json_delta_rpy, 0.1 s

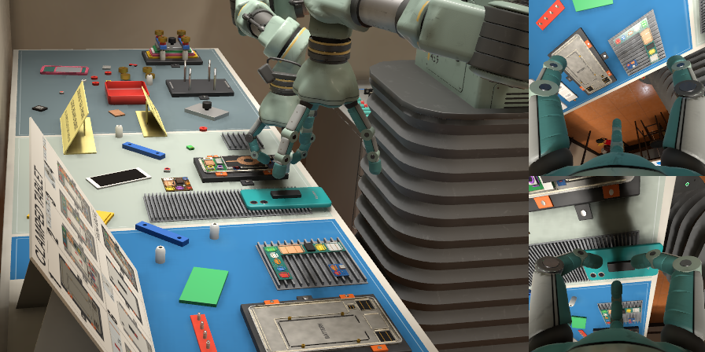R 375 -72 65, 0 0 -100, -81 59 0, 44, tips 0 -30 133, 26 15 132, -26 15 132. L 409 263 221, 0 0 -100, 0 -100 0, 142, tips 0 82 147, 71 -41 147, -71 -41 147. Base. Camera 786 1410 696, -23 -89 -39, -97 22 6

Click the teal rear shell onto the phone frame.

{"right": {"position": {"x": -1.3, "y": 5.2, "z": -0.6}, "rotation": {"roll": -0.1, "pitch": 0.0, "yaw": 0.7}}}
